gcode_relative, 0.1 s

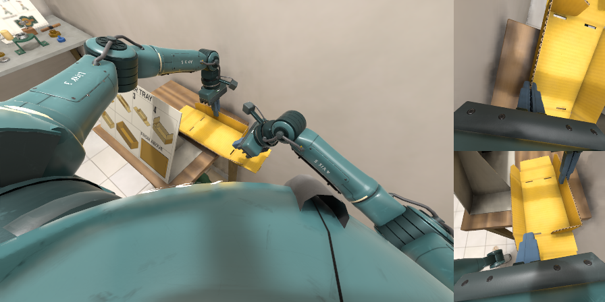R 420 121 89, 12 61 -79, 99 -16 2, 0. L 576 264 43, -8 -14 -99, -97 23 5, 2. Base. Head 22 56. Camera 92 25 554, 52 21 -83, 37 -93 0

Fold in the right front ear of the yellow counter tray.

T1 G91 G1 X-20.1 Y-0.1 Z-5.6 A0.0 B0.0 C0.0 S0.4
T2 G91 G1 X0.0 Y0.0 Z0.0 A0.0 B0.0 C0.0 S1.0
